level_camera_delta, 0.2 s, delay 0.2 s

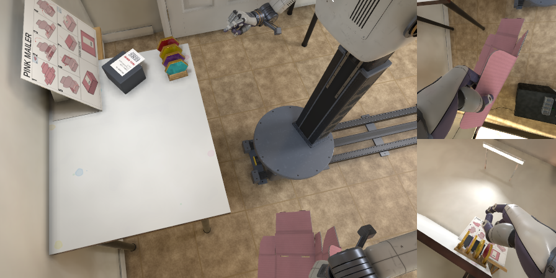R 60 865 821, -76 37 -53, -30 -93 -21, 0, tips 32 78 94, 29 110 121, 6 40 64, -10 38 58, -22 37 55. L 313 805 -58, 54 69 -48, 60 -72 -36, 0, tips 17 -44 123, 21 -58 126, 4 -53 125, -12 -49 117, -28 -59 109. Camera 1761, -2 92 40, 100 2 0

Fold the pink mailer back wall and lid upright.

R500500500t500500500i500500500m500500501r500500500l500500500 L460398481506517501500t501479490i500512496m501509495r500503499l500499500
